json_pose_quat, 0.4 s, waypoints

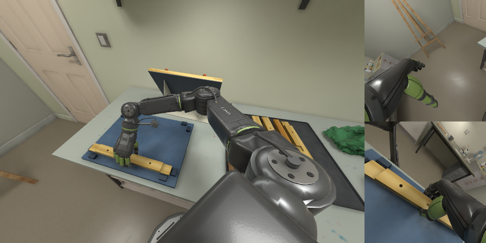R 433 -44 44, 5 3 -100, -60 80 -1, 34, tips 14 23 124, 21 73 125, 4 73 125, -13 73 122, -27 70 109. L 299 449 421, 0 0 -100, -82 -57 0, 96, tips 15 12 123, 21 -106 124, 4 -106 125, -13 -107 122, -28 -104 102. Base. Head -38 45. Camera 85 -49 549, 55 -44 -71, -62 -78 0
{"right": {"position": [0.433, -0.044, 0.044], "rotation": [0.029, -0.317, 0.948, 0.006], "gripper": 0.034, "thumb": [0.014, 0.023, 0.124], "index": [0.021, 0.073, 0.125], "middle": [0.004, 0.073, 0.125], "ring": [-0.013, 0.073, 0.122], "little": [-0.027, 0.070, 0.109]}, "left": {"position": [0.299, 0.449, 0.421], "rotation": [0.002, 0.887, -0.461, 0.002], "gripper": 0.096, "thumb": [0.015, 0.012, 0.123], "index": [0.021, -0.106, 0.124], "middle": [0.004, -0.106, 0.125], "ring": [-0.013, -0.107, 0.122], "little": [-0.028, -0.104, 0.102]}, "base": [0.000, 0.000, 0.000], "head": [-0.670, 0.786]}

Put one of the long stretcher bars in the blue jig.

{"right": {"position": [0.428, -0.046, 0.036], "rotation": [0.023, -0.317, 0.948, 0.004], "gripper": 0.020, "thumb": [0.014, 0.048, 0.116], "index": [0.021, 0.060, 0.122], "middle": [0.004, 0.065, 0.123], "ring": [-0.012, 0.069, 0.121], "little": [-0.027, 0.071, 0.109]}, "left": {"position": [0.298, 0.450, 0.421], "rotation": [0.001, 0.887, -0.461, 0.002]}, "base": [-0.001, 0.000, 0.000]}
